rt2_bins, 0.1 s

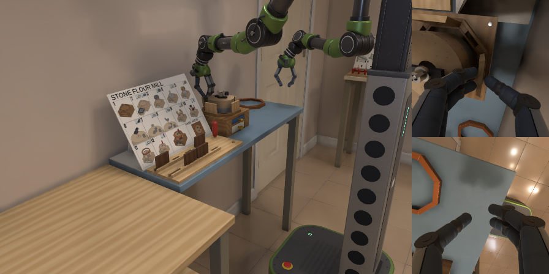R 436 -357 962, 0 0 -100, -93 -38 0, 26, tips 0 -22 146, 12 20 147, -12 21 147. L 646 57 972, -19 0 -98, 98 2 -19, 10, tips 0 15 145, 12 -12 147, -12 -13 147. Base. Camera -306 1272 1387, 57 -73 -38, -79 -61 -3

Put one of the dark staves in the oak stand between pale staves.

0 128 128 128 128 128 128 203 128 128 128 128 128 128 128 128 128 126 128 133 128 128 128 232 128 128 128 128 128 128 128 128 128 128 128 128
